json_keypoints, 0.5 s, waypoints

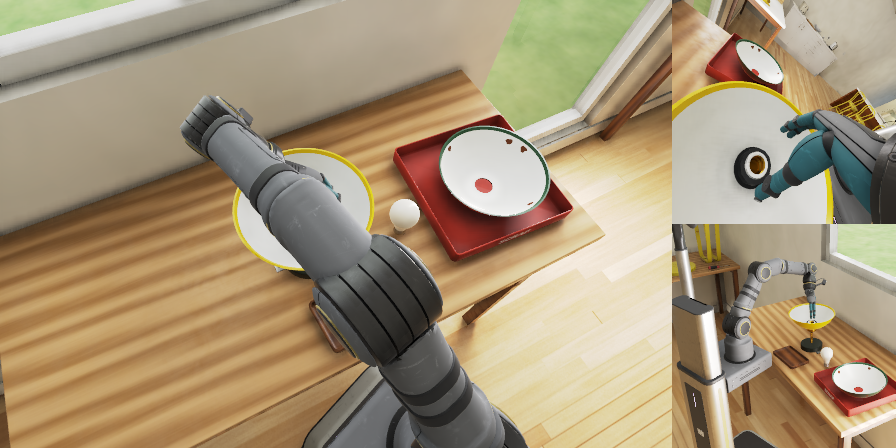R 457 -116 203, 0 0 -100, -77 -64 0, 77, tips 10 -5 104, 21 83 106, 6 85 106. Base. Camera 180 107 797, 32 -34 -88, -71 -70 1
{"arm": {"points": [456.4, -116.4, 323.0, 494.0, -85.3, 203.2, 419.7, -147.1, 202.8], "thumb": [9.8, -5.3, 104.5], "index": [21.5, 83.0, 105.7], "middle": [6.4, 85.1, 105.9]}, "base": [0.0, 0.0, 0.000]}

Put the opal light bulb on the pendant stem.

{"arm": {"points": [440.6, -213.0, 354.0, 429.3, -165.2, 234.3, 453.0, -259.2, 233.8], "thumb": [12.9, -5.2, 104.5], "index": [19.9, 83.7, 105.7], "middle": [5.4, 84.1, 105.9]}, "base": [0.0, -0.1, 0.000]}
